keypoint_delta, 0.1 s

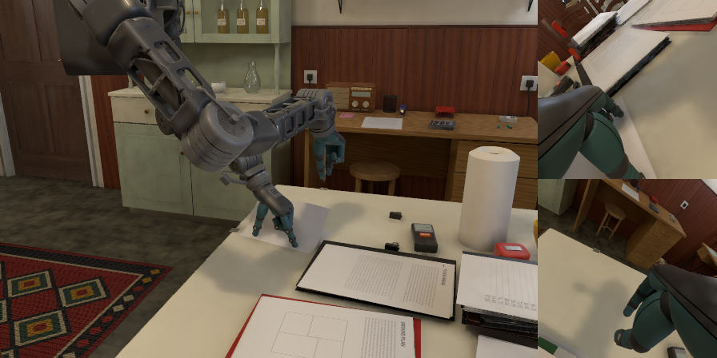R 148 381 1196, 0 100 -1, 54 1 84, 11, tips 15 28 124, 15 65 125, 6 44 74, -10 40 66. L 12 528 1102, -1 100 1, -84 -1 54, 73, tips 15 13 123, 15 -106 124, 6 -44 74, -10 -40 66. Base. Camera 539, 0 32 95, 100 1 0

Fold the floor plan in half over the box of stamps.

R499500500498500496503500503t500501500i500500500m500500500r500500500 L500507500498498501490502506t500499501i502502501m500500501r500501500 B500500500
